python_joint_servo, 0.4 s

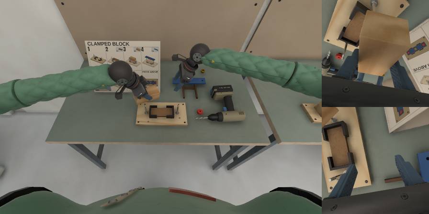R joints 66 45 -82 109 -97 64 -30, 711 -82 919, 0 43 -90, 100 -1 0, 71. L joints 58 49 -77 129 -125 68 12, 616 68 951, 28 -39 -88, 90 42 11, 55. Torso joints 764. Base. Head 0 54. Camera 137 0 1512, 58 0 -82, 0 -100 0
right.servo_j([1.149, 0.788, -1.426, 1.905, -1.696, 1.119, -0.516])
right.gripper.move(0.071)
left.servo_j([1.018, 0.854, -1.341, 2.251, -2.186, 1.178, 0.215])
left.gripper.move(0.055)
torso.move(0.764)
base.move(0.000, 0.000, 0.000)
head.move(0.001, 0.948)

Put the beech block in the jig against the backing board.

right.servo_j([1.128, 0.795, -1.381, 1.688, -1.559, 1.095, -0.782])
left.servo_j([1.059, 0.761, -1.403, 2.202, -2.043, 1.069, -0.209])
left.gripper.move(0.049)
base.move(0.000, 0.000, -0.001)
head.move(0.002, 0.947)
